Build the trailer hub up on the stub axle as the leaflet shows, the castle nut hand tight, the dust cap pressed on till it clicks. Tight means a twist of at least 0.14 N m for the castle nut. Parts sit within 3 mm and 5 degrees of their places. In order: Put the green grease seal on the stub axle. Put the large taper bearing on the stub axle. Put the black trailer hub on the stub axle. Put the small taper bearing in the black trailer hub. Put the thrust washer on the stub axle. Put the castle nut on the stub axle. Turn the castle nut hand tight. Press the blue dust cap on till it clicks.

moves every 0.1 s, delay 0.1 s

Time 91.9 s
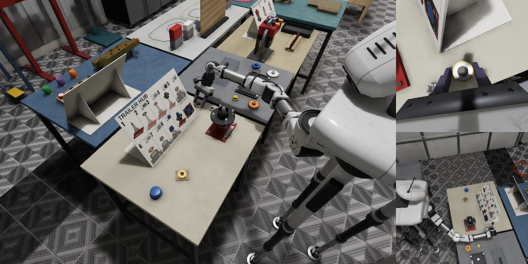C550 R493734493466587463427500568047e587683461

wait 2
R500495500
R500488500
R501476498
R503464495
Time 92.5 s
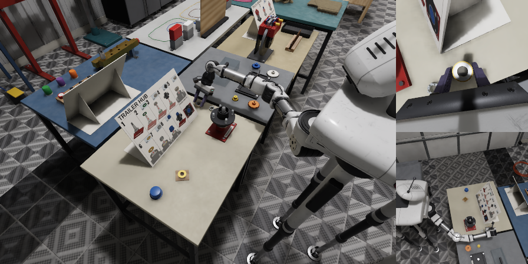C550 R493732493466587463427500568047e587682461

R506455491
R511450485
R515451477
R519455470
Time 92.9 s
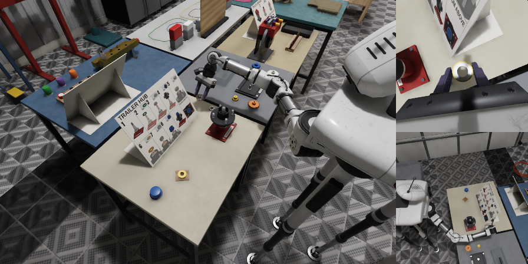C550 R495714489466587464427500568047e592675463

R523459466
R525463463
R527467460
R528471458
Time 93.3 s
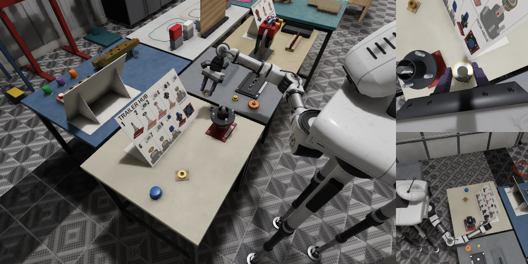C550 R505696476465587464427499568047e606669463

R529475456
R529479456
R527487459
R523497465499500499500
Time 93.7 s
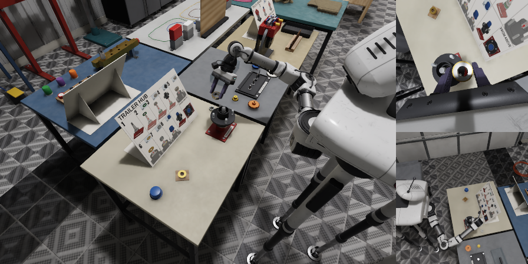C550 R517685458465587464427499568047e620667460

R516506475
R509512486
R503511495
R501506499
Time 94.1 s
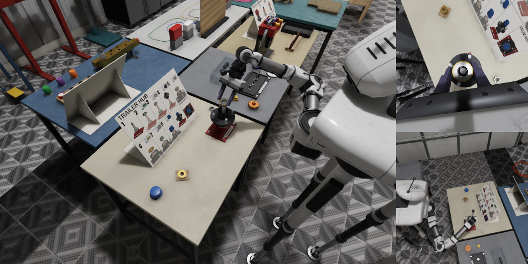C550 R524687447466587464427500568047e628669458

hold
R500500500
hold
R500502500
R500507500
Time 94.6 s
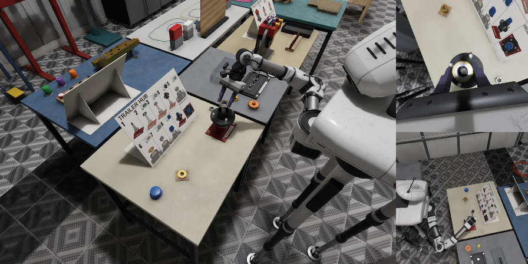C550 R525688446466586463427500568047e629670457

R500510501
R500510501
R500509500
R500510500
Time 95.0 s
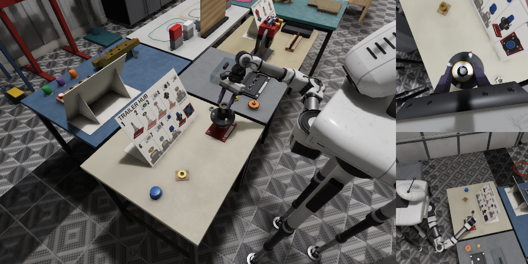C550 R524692447466586463427500568047e629672457

R500512500
R500513500
R500510500500500500513
hold
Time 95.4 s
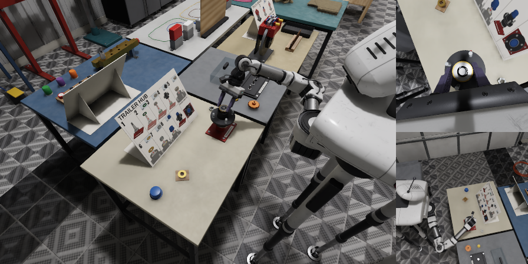C550 R524696446466587463427500568047e630675457

hold
hold
hold
hold
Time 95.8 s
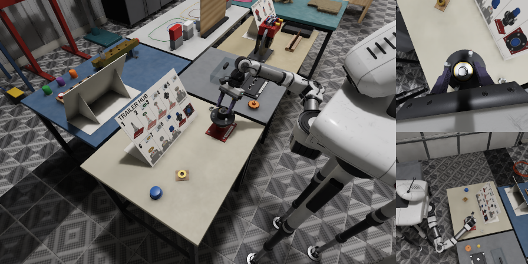C550 R524698446466586463427500568060e630676456

hold
hold
R502492502
R505483504
R504475501501501500500
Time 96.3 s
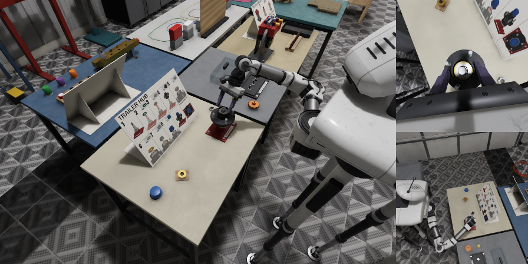C550 R525696447466587463427500568060e630675456

R500473493500503500500
R490480478500505500500
R480491465500506500500
R472502455500507500500
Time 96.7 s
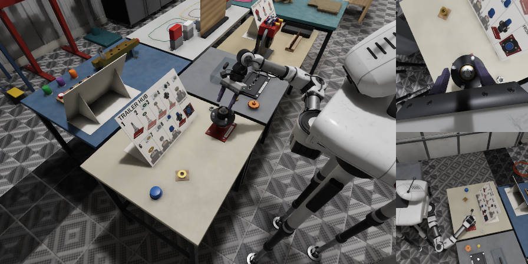C550 R524687444464587465430500571060e630669457

R469510451500508500500
R468515449500508500500
R467517449500508501500
R467520449500508501500
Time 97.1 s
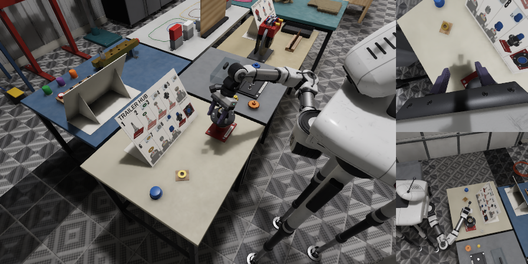C550 R510691420461587470439500580060e620664460

R468523450500508501500
R469526452499508501500
R469528453499508501500
R469531454500507500500e442500500
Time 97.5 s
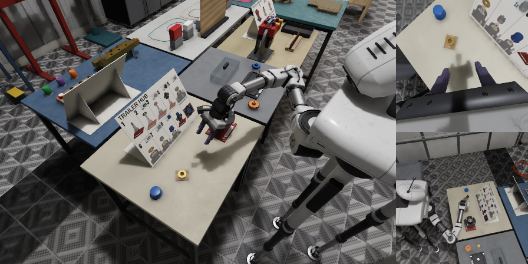C550 R497701399457587474449500586060e601660463

R469533456500507500500e438505495
R470534463500506501500e443511491
R474532471500504501500
R481526481500503501500
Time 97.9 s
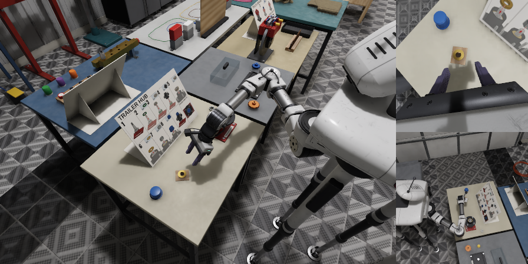C550 R485715382455587478457500590060e577661461

R487519490
R494510497
R498504500
hold
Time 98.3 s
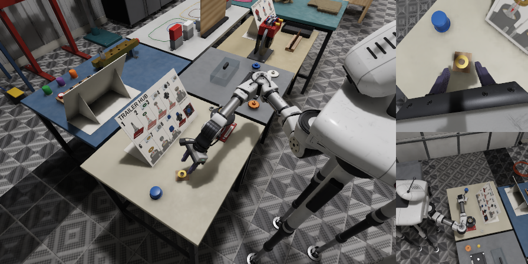C550 R481721378454587479459500591060e567665458

hold
R496506498
R493512495
R489519494
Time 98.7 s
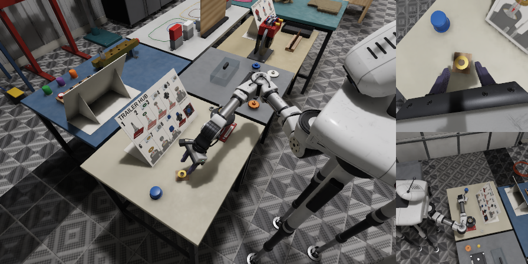C550 R480723377454586479459500591060e567666458

R488522493
R489520495
R492515496
R496508499
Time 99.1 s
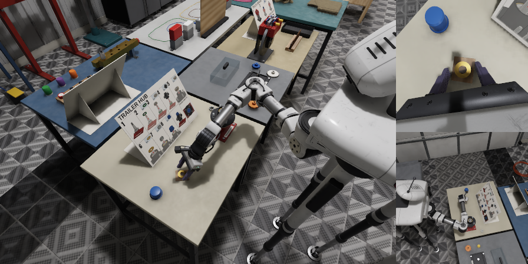C550 R475732375454587479459500591060e561671456

hold
R500500500
hold
R500500499500500500465
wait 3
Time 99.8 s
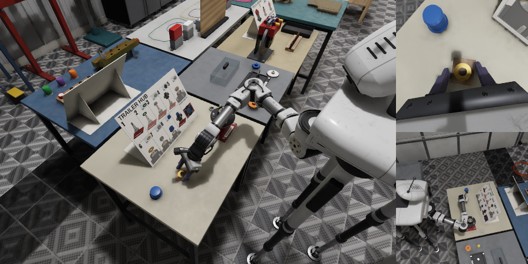C550 R475733374454586479459500591060e560672455

hold
hold
R500499500
R500492501
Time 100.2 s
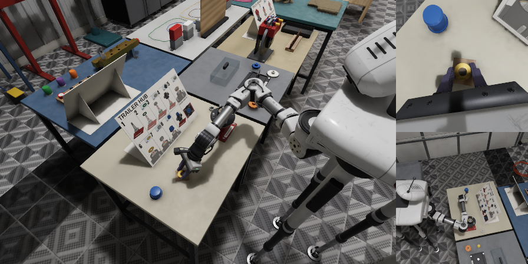C550 R475733374454586479459500591038e560672455

R501483502
R504471504500499500500
R507462508500498499500
R512457517500497499500
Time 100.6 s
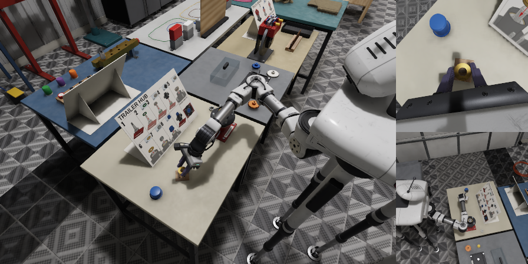C550 R476724375454586479458500591038e561668456

R518456524500496500500
R523460531500495500500
R526465536500494500500
R528471539500494500500
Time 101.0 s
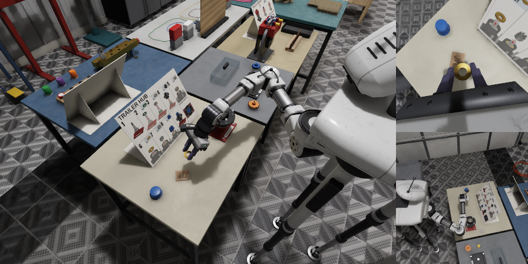C550 R482708385456587477453500588038e575659460

R530475542500494499500
R531478543500493499500
R531479544500493499500
R531482544500493500500
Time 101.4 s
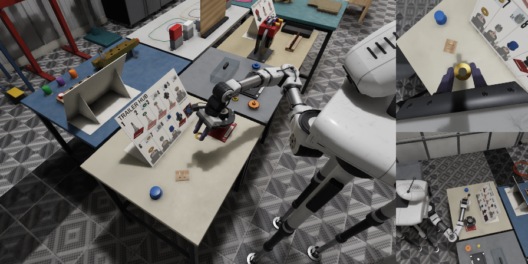C550 R496695404458587472444500583038e597659463

R532484545500493500500
R532487546500492499500
R532489547500492499500
R533492547500493499500
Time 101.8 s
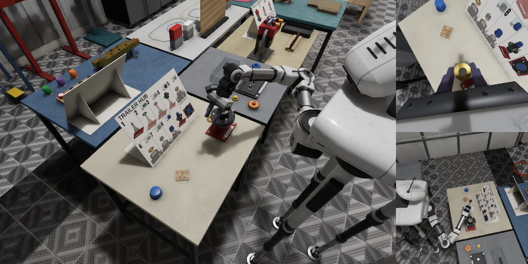C550 R509688424461587468435499576038e615663461

R533495546500493499500
R529501541500494500500
R524508534500495500500
R515513523500496499500
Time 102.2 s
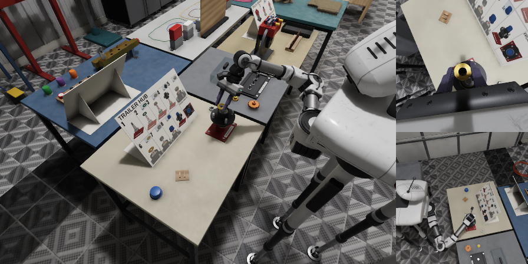C550 R520687440464586465429499571038e627667458

R507514512
R502509504
R501503501
hold
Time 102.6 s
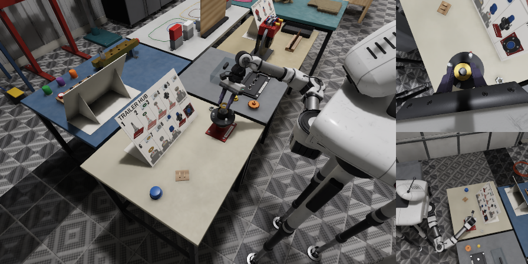C550 R525691446466587464427500568038e629671457

hold
R499505500
R499509500
R500510500
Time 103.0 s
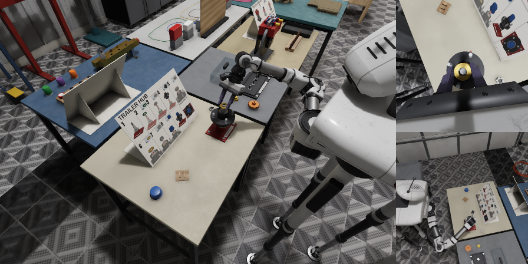C550 R524692446466587464427500568038e629671457

R500509500
R500509500
R500510500500500500516
R500507500
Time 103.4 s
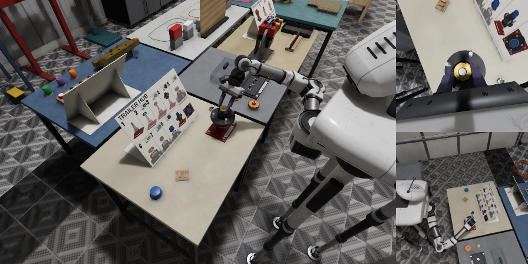C550 R524697446466587464427500568038e630674457

hold
hold
hold
hold
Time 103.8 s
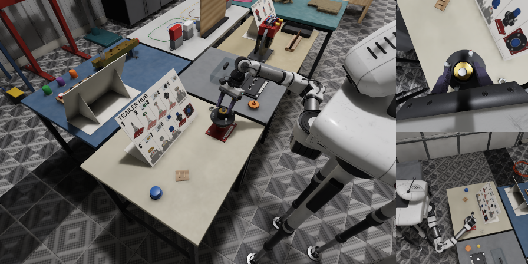C550 R524698446466587463427500568054e630675456

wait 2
R503493503
R505485507
R508477514501499499500
R509473521503498497500
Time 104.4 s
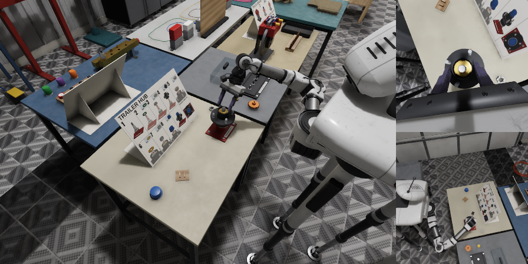C550 R525695448466587464427500568054e630673456

R504479527505497495500
R497491531508496493497
R489508535511494491500
R483521538513493490500
